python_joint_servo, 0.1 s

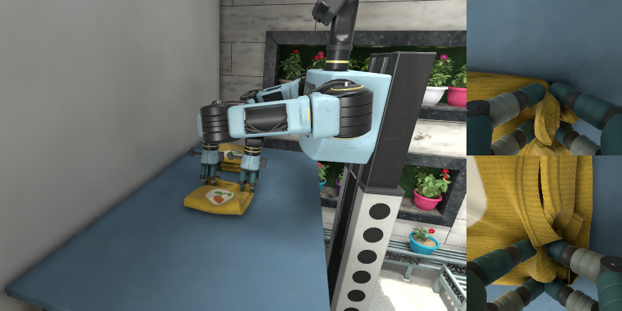R joints 72 30 -102 129 -119 80 19, 284 -32 18, 5 9 -99, -12 -99 -10, 4, tips 18 -13 128, 19 7 127, -19 6 126, -19 -6 127. L joints 81 0 -103 76 -95 81 -20, 428 -53 18, -3 9 -100, -12 -99 -9, 1, tips 19 11 128, 19 -6 127, -19 -10 128, -19 12 129. Torso joints 655. Base. Camera 230 777 459, 13 -92 -36, -99 -15 2
right.servo_j([1.262, 0.532, -1.778, 2.253, -2.077, 1.389, 0.329])
right.gripper.move(0.004)
right.move_thumb(0.018, -0.013, 0.128)
right.move_index(0.019, 0.007, 0.127)
right.move_middle(-0.019, 0.006, 0.126)
right.move_ring(-0.019, -0.006, 0.127)
left.servo_j([1.419, -0.002, -1.793, 1.320, -1.663, 1.415, -0.343])
left.gripper.move(0.001)
left.move_thumb(0.019, 0.011, 0.128)
left.move_index(0.019, -0.006, 0.127)
left.move_middle(-0.019, -0.010, 0.128)
left.move_ring(-0.019, 0.012, 0.129)
torso.move(0.655)
base.move(0.000, 0.000, 0.000)

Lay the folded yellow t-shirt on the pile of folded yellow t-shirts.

right.servo_j([1.255, 0.534, -1.776, 2.248, -2.082, 1.370, 0.323])
right.gripper.move(0.000)
right.move_thumb(0.018, -0.002, 0.124)
right.move_index(0.019, -0.007, 0.121)
right.move_middle(-0.019, -0.007, 0.120)
right.move_ring(-0.019, 0.007, 0.121)
left.servo_j([1.420, -0.006, -1.800, 1.313, -1.663, 1.426, -0.345])
left.gripper.move(0.000)
left.move_thumb(0.019, 0.005, 0.126)
left.move_index(0.019, 0.003, 0.123)
left.move_middle(-0.019, 0.004, 0.122)
left.move_ring(-0.019, -0.002, 0.123)
